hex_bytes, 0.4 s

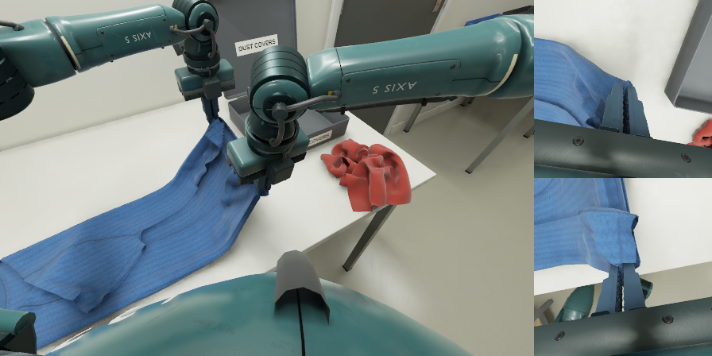R -8 330 273, -10 98 16, 87 1 49, 4. L -131 332 486, -4 100 5, 87 1 49, 3. Base. Head 6 49. Camera 1319, 0 75 66, 100 0 0

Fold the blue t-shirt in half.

82078F7738027DF800FCE80979A770800800800FFF800800800800800
